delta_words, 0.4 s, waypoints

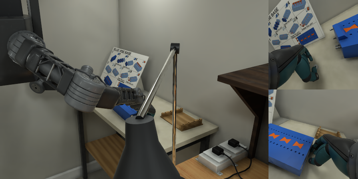R 44 567 1109, -18 93 33, 88 0 48, 21, tips 15 29 125, 23 65 125, 6 64 125, -10 40 66. L -194 578 1380, 0 100 0, -60 0 -80, 14, tips 18 -27 106, 17 -68 107, 6 -43 75, -10 -40 66. Base. Camera 595, 0 34 94, 100 0 0

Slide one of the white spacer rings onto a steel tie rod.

R right 0 close 1t500499500i501500500m500501500r500500499 L left 2 down 22 near 1 tipleft 1 open 1t500500500i500500500m500500500r500500500 B500500500
